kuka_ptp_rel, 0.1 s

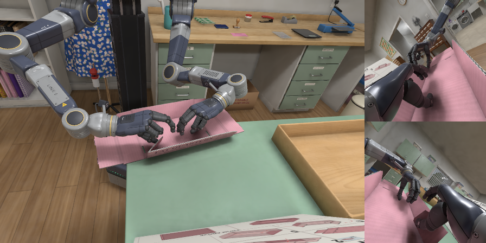R joints 42 77 -108 63 8 48 66, 593 -65 864, 24 70 -67, 21 64 74, 57, tips 16 10 124, 24 82 125, 6 83 125, -10 40 66, -22 39 60. L joints -23 46 49 69 36 -101 -83, 569 35 827, 14 -49 -86, -22 83 -51, 49, tips 16 -19 120, 24 -83 125, 7 -83 125, -10 -40 66, -22 -39 59. Torso joints 470. Base. Camera 1032 -237 1310, -68 36 -64, 41 91 8

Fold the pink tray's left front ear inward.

R: PTP_REL {A1 -1.13, A2 -0.29, A3 0.23, A4 -1.45, A5 0.04, A6 0.31, A7 0.03}
R: GRIP(56.6)
L: GRIP(69.0)
